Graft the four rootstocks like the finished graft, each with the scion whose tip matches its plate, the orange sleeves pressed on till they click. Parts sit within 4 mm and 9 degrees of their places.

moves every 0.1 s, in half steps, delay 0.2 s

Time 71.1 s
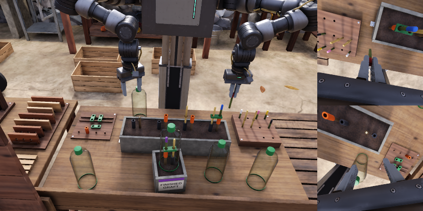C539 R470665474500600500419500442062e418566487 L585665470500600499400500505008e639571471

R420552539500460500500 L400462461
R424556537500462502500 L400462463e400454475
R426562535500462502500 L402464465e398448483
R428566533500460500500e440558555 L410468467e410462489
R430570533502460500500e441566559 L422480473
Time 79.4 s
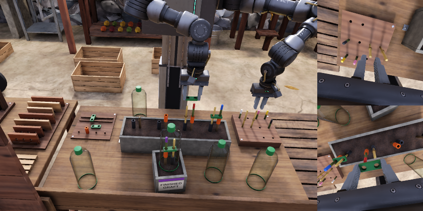C539 R539659453500600500400500505049e487568477 L625688473500600500400500505020e670584497

R500530500 L500544500500500500500e496534498
R500530500 L498534500e500534504
R500534502 L500520502e502518504
R500544502 L500508500
R500552500
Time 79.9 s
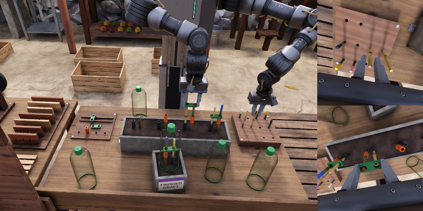C539 R539667453500600500400500505049e488574477 L625698474500600500400500505020e668591496

R498550500
R500542500500502500500
R500532500
R500522502500500500500
R500510500
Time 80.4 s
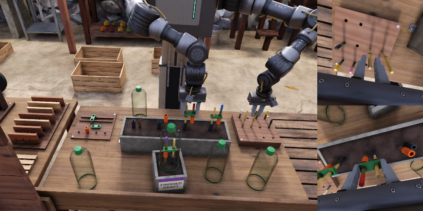C539 R539679453500600500400500506049e490583477 L625698474500600500400500505020e668591496

hold
hold
hold
R500500502500500500513 L500500502500500500487
hold
hold
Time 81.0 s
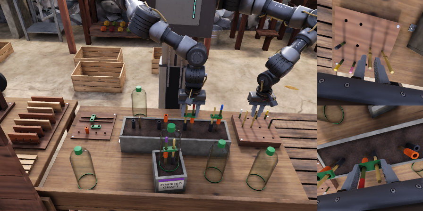C539 R539680453500600500400500506049e490584477 L625698474500600500400500505020e668591496

hold
R498494500 L500494500
R500482500 L500482500500500500497
R500464500 L500464500
R498444500 L498444500
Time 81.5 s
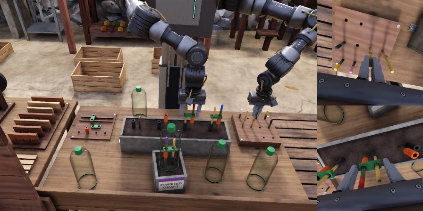C539 R539680453500600500400500506062e489583477 L625697474500600500400500505007e669590496

R498430500 L498428498
R500422500 L494422494
R496424502 L486426484
R492428500e490444504 L472434468e478462474
R484442502 L452444450e460462450
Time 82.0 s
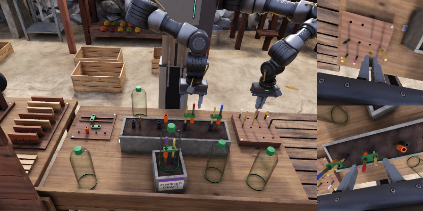C539 R539663453500600500400500506062e487571477 L624681473500600500400500505007e671582498

R470462502 L435454435
R448490506 L423464433
R424510509 L413468433
R408528513 L409472439e417476431
R400540515 L404474445e407460435
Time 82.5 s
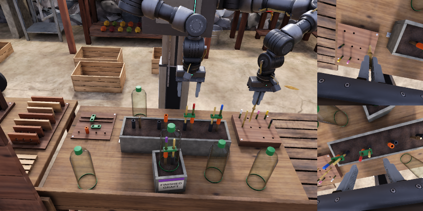C539 R531653454500600500400500506062e475564476 L610668458500600500400500505007e656575482

R400546515 L402474451e408464443
R400550515 L400472455e410474451
R402548515 L400474463e408482457
R402550515 L398474469
R402548513 L394472477
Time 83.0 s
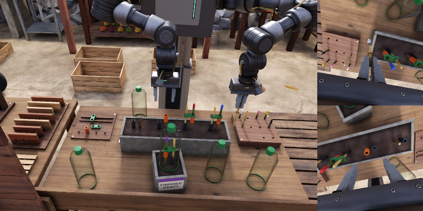C539 R505664457500600500400500506062e450571475 L584661445500600500400500505007e632567467

R400550515 L394472485e402466477
R400548515 L394472493e400464483
R400546515 L394470499e404472489
R402544515e422518531 L394472505
R400546515 L394472511
